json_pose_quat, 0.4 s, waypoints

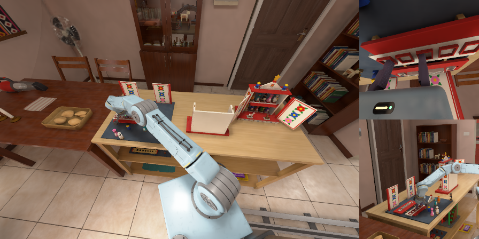R 720 331 39, 28 -13 -95, 42 91 0, 55. Base. Head -19 49. Camera 14 159 710, 62 -21 -76, -32 -95 0
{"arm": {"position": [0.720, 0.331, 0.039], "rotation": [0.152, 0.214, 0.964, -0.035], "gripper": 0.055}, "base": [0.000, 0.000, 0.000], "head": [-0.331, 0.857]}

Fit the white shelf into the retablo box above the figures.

{"arm": {"position": [0.719, 0.329, 0.066], "rotation": [0.150, 0.223, 0.963, -0.031], "gripper": 0.046}}
